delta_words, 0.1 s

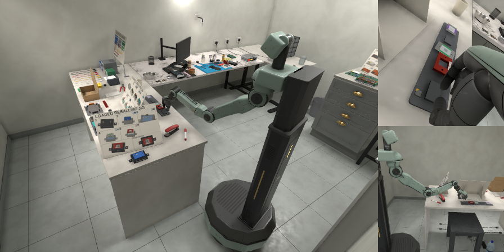R -167 963 1587, -8 100 -2, -46 -2 89, 7, tips 22 38 128, 24 75 131, 8 52 90, -13 49 80. Base. Camera 1019, 2 58 81, 100 -4 0

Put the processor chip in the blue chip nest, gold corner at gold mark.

R left 3 down 2 near 1 tipaway 0 open 1t500500500i500500500m500501499r500500500 B500500500
